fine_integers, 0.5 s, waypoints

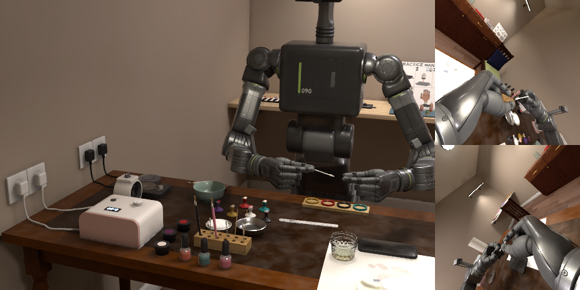R 539 62 209, -19 98 4, 98 19 0, 0, tips 15 38 125, 16 56 126, 7 43 74, -10 40 66, -21 39 59. L 518 165 189, 6 -100 0, -100 -6 1, 5, tips 15 -32 125, 15 -61 126, 6 -43 75, -10 -40 66, -21 -39 60. Base. Camera 1889 292 662, -90 -33 -28, -35 94 0
53882,6187,20878,-10413,-12665,-10786,0,1481,3830,12474,1609,5553,12555,662,4343,7424,-1003,4002,6570,-2096,3907,5930,51760,16540,18890,12567,-11771,12417,470,1455,-3221,12473,1546,-6053,12554,621,-4328,7475,-965,-4001,6620,-2150,-3910,5959,0,0,0

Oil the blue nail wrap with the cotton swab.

53884,6176,20874,-10417,-12673,-10784,0,1512,4045,12385,1704,5269,12462,663,4343,7415,-1011,4002,6546,-2055,3893,5882,52361,13506,19417,12900,-12236,12248,503,1458,-3204,12476,1516,-6116,12564,617,-4363,7442,-970,-4002,6632,-2128,-3943,5952,2,4,1
